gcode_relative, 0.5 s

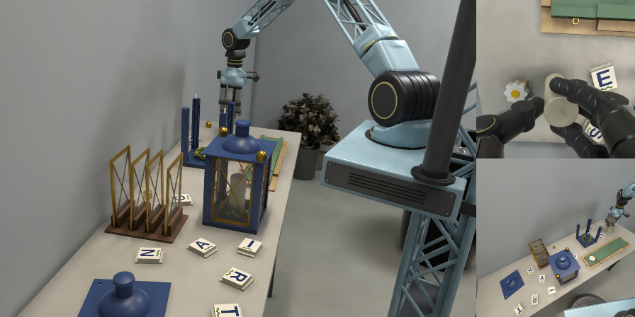R 755 -353 117, 0 0 -100, -32 95 0, 38, tips 0 -25 174, 30 1 175, 0 36 178, -30 4 175. Camera -131 1209 651, 44 -81 -38, -87 -50 7

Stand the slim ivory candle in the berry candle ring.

G91 G1 X-0.1 Y0.2 Z17.8 A0.0 B0.0 C0.0 S22.8
M100 (thumb) 0.0 7.1 -2.8
M100 (index) 0.0 -1.5 0.0
M100 (middle) 0.0 -4.1 -1.5
M100 (ring) 0.0 -2.1 0.1
